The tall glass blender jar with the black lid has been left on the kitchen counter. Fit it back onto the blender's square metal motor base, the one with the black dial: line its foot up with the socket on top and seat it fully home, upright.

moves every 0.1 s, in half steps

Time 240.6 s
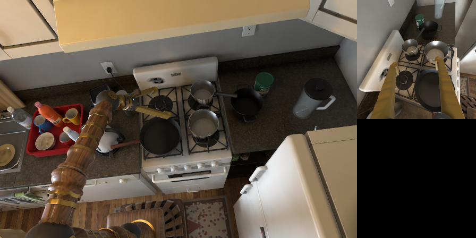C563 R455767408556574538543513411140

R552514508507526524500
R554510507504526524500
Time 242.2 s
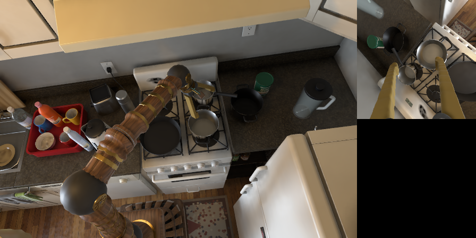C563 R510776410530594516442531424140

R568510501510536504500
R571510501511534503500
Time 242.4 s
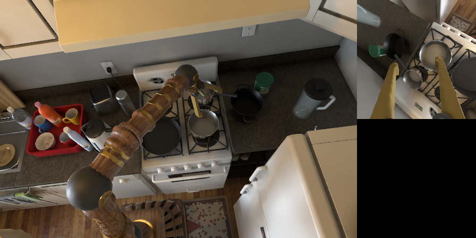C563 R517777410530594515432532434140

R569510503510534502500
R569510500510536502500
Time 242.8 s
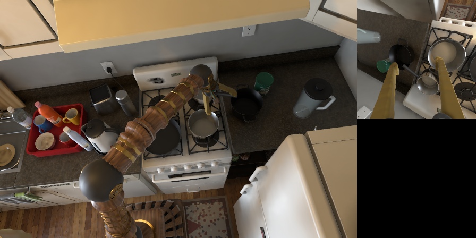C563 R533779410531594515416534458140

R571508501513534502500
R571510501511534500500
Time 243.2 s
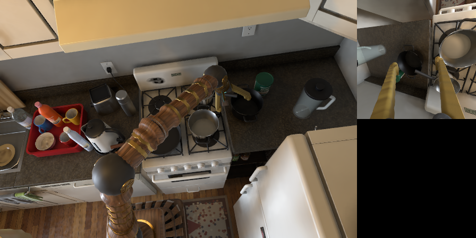C563 R549781410533593515408535485140

R572510503514534500500
R572510503514534497500
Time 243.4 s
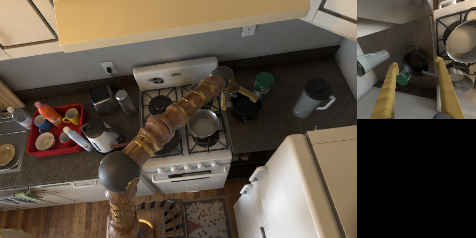C563 R557782410534593516406535499140

R572510503516534496500
R571508501516532496500
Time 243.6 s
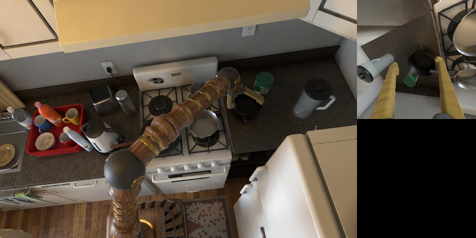C563 R565783410537591516407535513140

R571510501516532496500
R572510503517532495500
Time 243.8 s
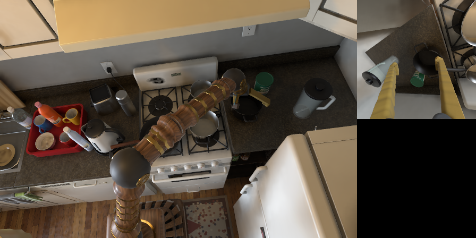C563 R573784411540590517410535527140

R572508503520532492500
R571510501520530492500
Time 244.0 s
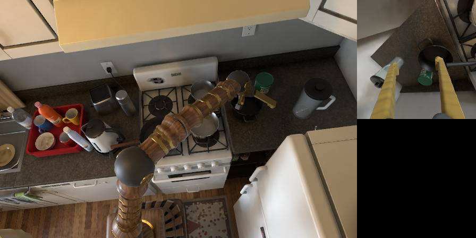C563 R581785411544588519415534540140

R569508500521530493500
R569508503523528492500
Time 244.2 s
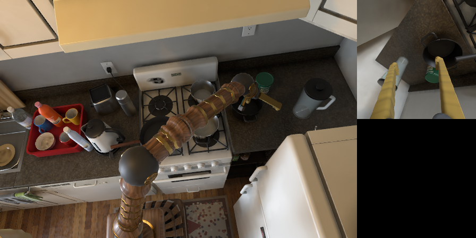C563 R589786411548586521421532552140

R568508504523528489500
R568508501524528490500
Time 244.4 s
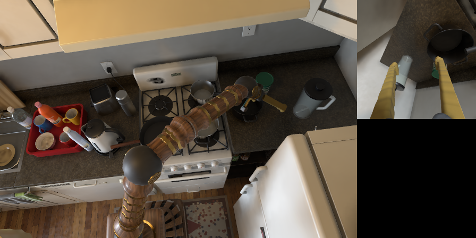C563 R596787411553582522428529563140

R568508501526526489500
R568508501526524489500
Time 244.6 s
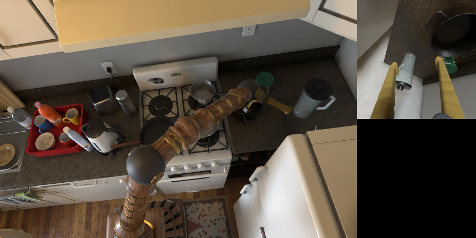C563 R602788411556579524434526570140

R566508502527524491500
R569508503527524491500
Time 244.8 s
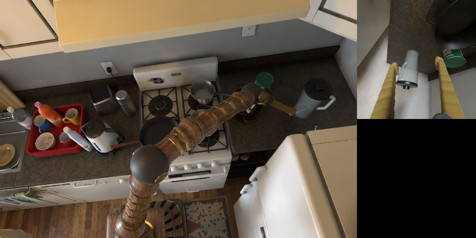C563 R612789411562574527443518580140

R569508503528524492500
R564506502527522493500
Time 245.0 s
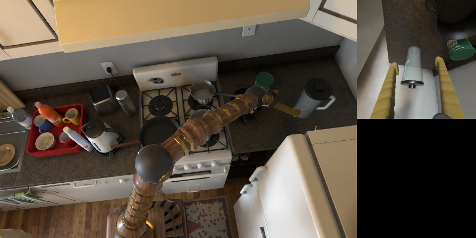C563 R617790412565571528449512585140

R558506502524518493500
R544506502518514493500
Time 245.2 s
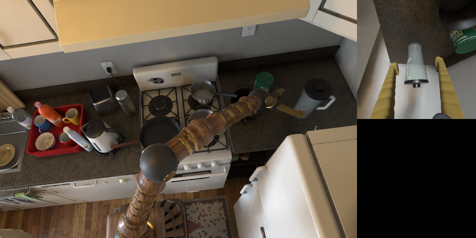C563 R624791412568567530456505590140

R527502502513508493500
R514500500507504496500
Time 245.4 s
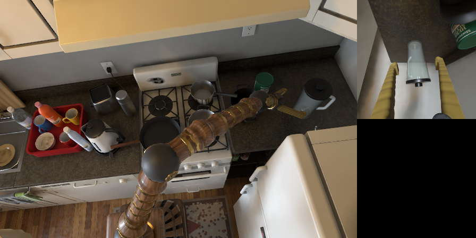C563 R628791412571564531459501591140

R507500499
R503500500
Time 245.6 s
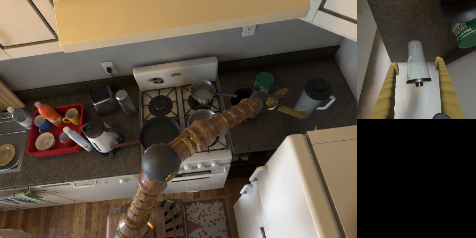C563 R628791412571563531460500592140

hold
hold
R501500501
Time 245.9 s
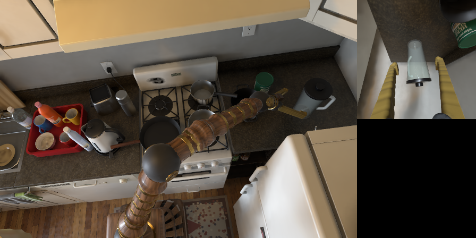C563 R628791412571563531460500592140

R510506504
R522514509
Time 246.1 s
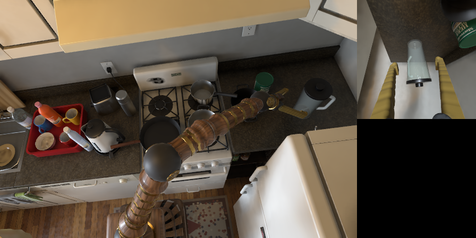C563 R630792413571563531460500592140

R541524516
R555532522
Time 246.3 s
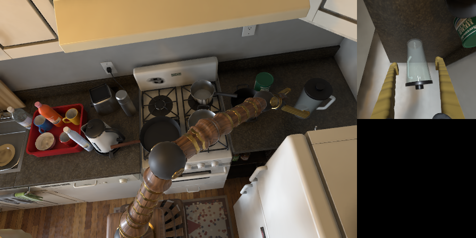C563 R633794414571563531460500592140

R565538526
R566538528501500499500
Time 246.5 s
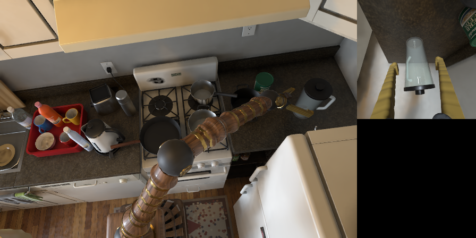C563 R640798417571564531460500592140

R563536528
R559532526
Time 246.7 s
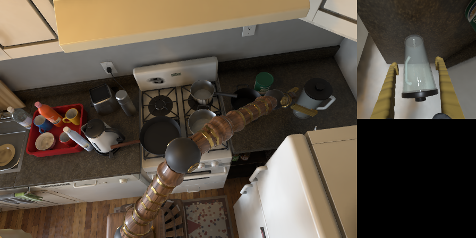C563 R648802420571564531460500592140

R555530525
R552526522
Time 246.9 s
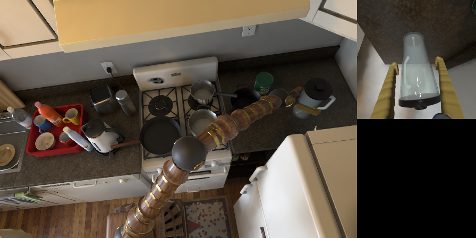C563 R655807423571564531460500592140

R544522519
R537518515
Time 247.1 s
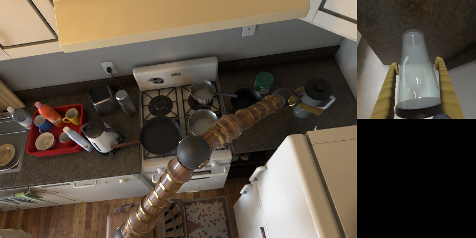C563 R660809425571564531460500592140

R528512512
R522510509
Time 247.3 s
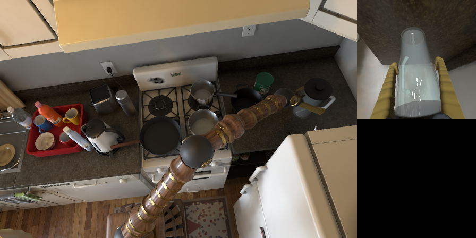C563 R662811426571564531460500592140

R514502506
hold
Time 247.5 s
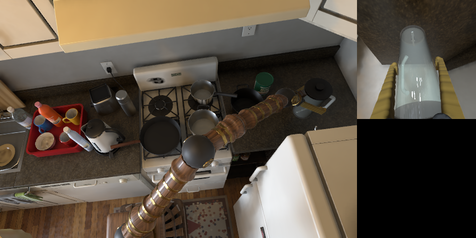C563 R664811427571563531460500592140

hold
R499500501500500500460
R499502501500500500460
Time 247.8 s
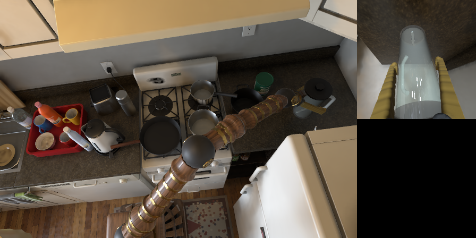C563 R664811427571563531460500592140

R499500501500500500460
hold
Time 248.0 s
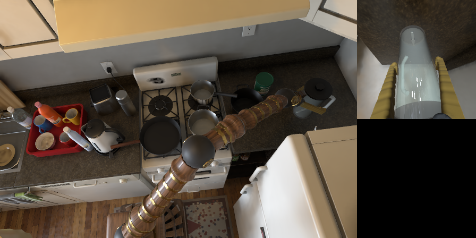C563 R664811427571563531460500591140

R500500500
R500500500500502500490
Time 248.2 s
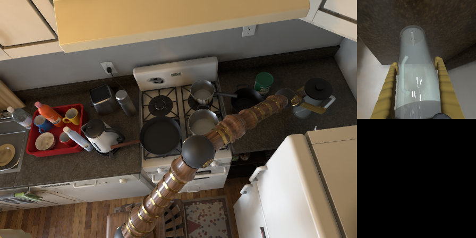C563 R664811427571563532460500591135

R500502500499500499490
R500502503499500499490
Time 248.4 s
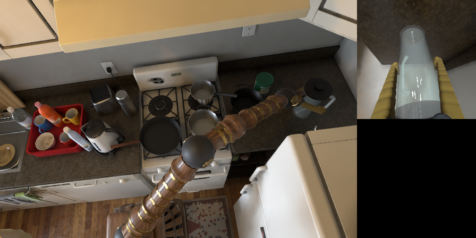C563 R664811427571563532460500592131

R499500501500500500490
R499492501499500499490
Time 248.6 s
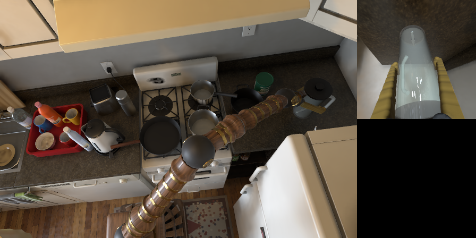C563 R664811427571563532460499592132

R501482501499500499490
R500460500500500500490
